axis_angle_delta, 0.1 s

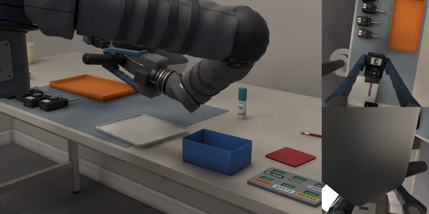R 426 65 222, -25 94 22, -7 21 -98, 17. L 552 316 236, -8 32 -95, 100 8 -5, 49. Camera -271 -943 449, 63 73 -28, 76 -65 -1

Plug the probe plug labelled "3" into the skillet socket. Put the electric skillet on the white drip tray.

right position: -1.5 -0.7 0.1; rotation: 0.02 -0.52 0.86 3.0; gripper: 0.0
left position: 0.0 -1.1 -0.2; rotation: 0.11 0.29 -0.95 2.4; gripper: 3.9
